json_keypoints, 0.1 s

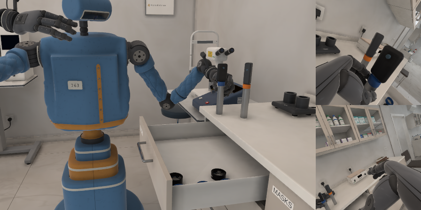R 528 -24 489, -28 84 -46, 87 43 25, 96, tips 17 -13 122, 29 106 124, 6 107 125, -18 107 121. L 381 565 259, 77 -45 -45, -51 -86 -1, 21, tips 16 -27 123, 25 -64 125, 6 -64 124, -14 -59 121. Camera 1390 88 498, -94 19 -28, 20 98 0
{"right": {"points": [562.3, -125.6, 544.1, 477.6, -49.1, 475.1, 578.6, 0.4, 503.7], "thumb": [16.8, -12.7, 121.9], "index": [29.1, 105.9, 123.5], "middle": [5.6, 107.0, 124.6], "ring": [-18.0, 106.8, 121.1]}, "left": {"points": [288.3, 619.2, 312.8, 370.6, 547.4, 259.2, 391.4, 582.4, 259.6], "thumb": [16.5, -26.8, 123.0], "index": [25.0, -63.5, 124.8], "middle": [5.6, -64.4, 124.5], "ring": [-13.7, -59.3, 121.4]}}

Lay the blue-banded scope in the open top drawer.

{"right": {"points": [562.0, -125.8, 544.2, 477.4, -49.2, 475.2, 578.4, 0.3, 504.0]}, "left": {"points": [295.7, 605.2, 324.5, 378.9, 538.6, 267.6, 393.6, 560.1, 270.1], "thumb": [20.7, -59.1, 110.1], "index": [23.0, -43.1, 116.8], "middle": [5.6, -53.8, 120.4], "ring": [-12.7, -52.5, 118.6]}}
